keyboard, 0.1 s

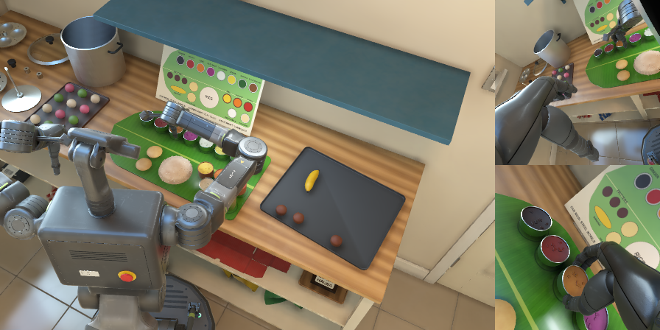R -239 1271 1123, 0 100 1, -3 -1 100, 49, tips 16 15 124, 24 78 125, 6 78 125, -10 43 56, -22 41 51. L -492 983 766, 0 100 0, -5 0 -100, 96, tips 15 12 123, 21 -106 124, 4 -106 125, -13 -107 122, -28 -104 102. Base. Camera 1307, 2 80 60, 100 -3 0

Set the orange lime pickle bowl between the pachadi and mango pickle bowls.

R> f1 thumb 0 -2 0 index 0 2 0 middle 0 2 0
